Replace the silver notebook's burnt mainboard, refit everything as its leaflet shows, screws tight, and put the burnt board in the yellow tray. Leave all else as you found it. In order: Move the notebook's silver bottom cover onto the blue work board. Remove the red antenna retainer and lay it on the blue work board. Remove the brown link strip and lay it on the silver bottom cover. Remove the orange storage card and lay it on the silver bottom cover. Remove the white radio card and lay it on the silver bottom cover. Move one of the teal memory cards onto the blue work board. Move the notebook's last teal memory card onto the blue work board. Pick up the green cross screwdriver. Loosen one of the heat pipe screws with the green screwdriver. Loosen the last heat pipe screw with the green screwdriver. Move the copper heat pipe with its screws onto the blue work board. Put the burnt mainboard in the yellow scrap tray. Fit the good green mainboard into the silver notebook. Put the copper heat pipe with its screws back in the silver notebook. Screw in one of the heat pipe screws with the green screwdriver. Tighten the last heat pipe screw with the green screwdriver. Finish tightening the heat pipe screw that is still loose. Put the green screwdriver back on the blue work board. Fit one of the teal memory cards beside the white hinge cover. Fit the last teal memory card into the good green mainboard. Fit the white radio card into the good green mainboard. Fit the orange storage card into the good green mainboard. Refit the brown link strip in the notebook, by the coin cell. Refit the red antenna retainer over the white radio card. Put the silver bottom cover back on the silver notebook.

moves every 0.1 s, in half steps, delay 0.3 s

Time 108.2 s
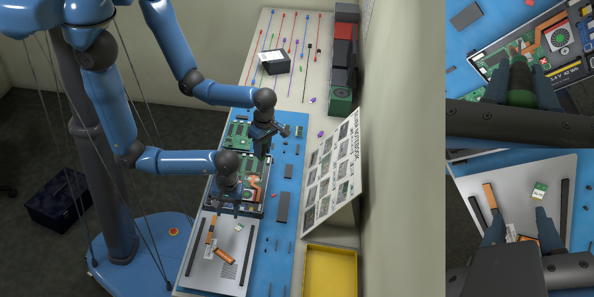C542 R501792490500600500598500480044e425745512 L532778546500600499422500437030e470735595

L500492500502550501500
L500494500500596500500
L500498500500614500500
L502498501500616500500
L503498499500618500500
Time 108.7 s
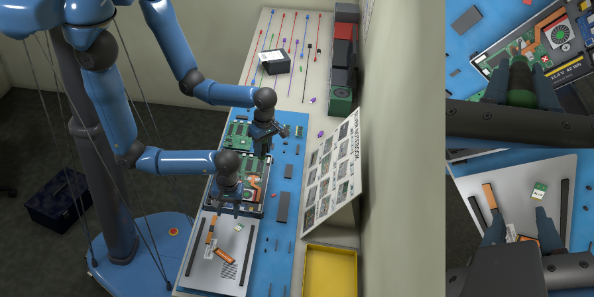C542 R502792490500600500598500480044e425745512 L532777546500600500413500450030e470735594

L503500499500618500500
L501500498500618500500
L501498498500618500500
L501498498500618500500
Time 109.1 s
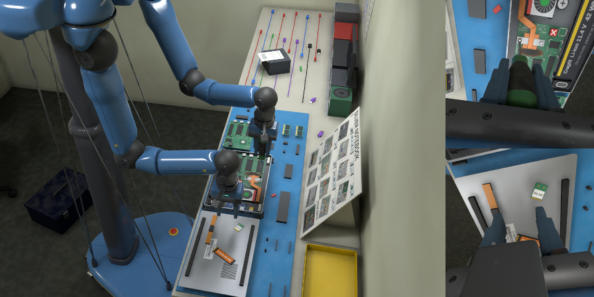C542 R501792490500600500598500480044e425745512 L532776546500600500406500535030e470735594

L500498500500618500500
L498498499500618500500
L499500497500618500500
L499500497500618500500
